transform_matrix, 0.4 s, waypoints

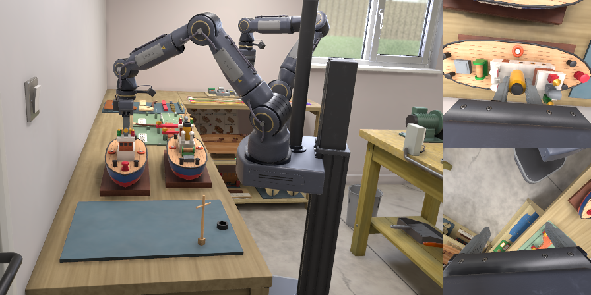R 228 -421 324, 0 1 -100, 43 90 1, 110. L 560 171 165, 0 0 -100, -34 94 0, 30. Base. Camera 4 1571 563, 15 -95 -28, -98 -17 6
right matrix: -0.904 0.428 0.002 0.228 0.428 0.904 0.006 -0.421 0.001 0.006 -1.000 0.324; gripper: 0.110
left matrix: -0.940 -0.341 -0.002 0.560 -0.341 0.940 -0.004 0.171 0.003 -0.003 -1.000 0.165; gripper: 0.030
base: 0.000 0.000 0.000

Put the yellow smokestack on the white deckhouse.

left matrix: -0.940 -0.342 -0.001 0.560 -0.342 0.940 -0.003 0.171 0.002 -0.003 -1.000 0.157; gripper: 0.000
